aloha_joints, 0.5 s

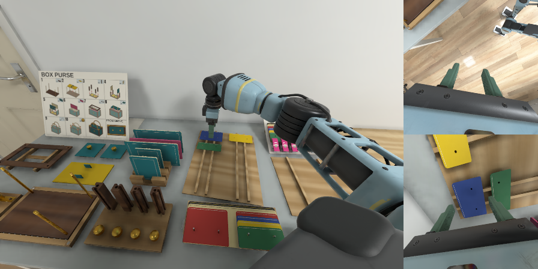R joints 115 34 -80 49 82 -91 -35, 669 -363 53, 0 0 -100, -76 64 0, 77. L joints 126 79 -67 129 -71 110 -26, 355 359 212, 0 0 -100, -98 -18 0, 52. Torso joints 354. Base. Camera 207 -43 467, 68 -39 -62, -50 -87 0
[2.193, 1.374, -1.174, 2.249, -1.239, 1.924, -0.446, 0.47, 2.000, 0.592, -1.402, 0.858, 1.435, -1.594, -0.613, 0.70, 0.354, 0.000, 0.000, 0.000]

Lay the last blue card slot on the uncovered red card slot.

[2.193, 1.374, -1.174, 2.249, -1.239, 1.924, -0.447, 0.47, 1.960, 0.573, -1.403, 0.836, 1.417, -1.558, -0.617, 0.70, 0.354, 0.000, 0.000, 0.000]
